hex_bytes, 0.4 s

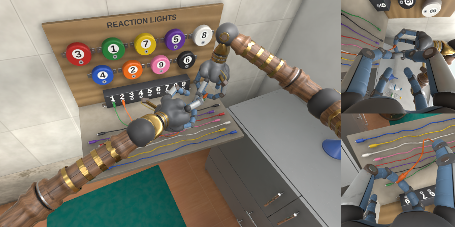R 188 660 662, -11 98 -15, -79 0 62, 7, tips 0 -13 162, 116 0 177, 0 13 162, -116 0 177. L 98 583 545, 58 34 74, -41 -67 62, 55, tips 0 38 179, 37 0 179, 0 -37 179, -37 0 178. Base. Camera 821, 3 77 64, 100 -4 0

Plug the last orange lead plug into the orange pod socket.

800800800800800800FFF8008008008008008008008008008008008007FC80D9DF800800800C8E80078D7FF78A8007FB80086E8078768007FB800800800
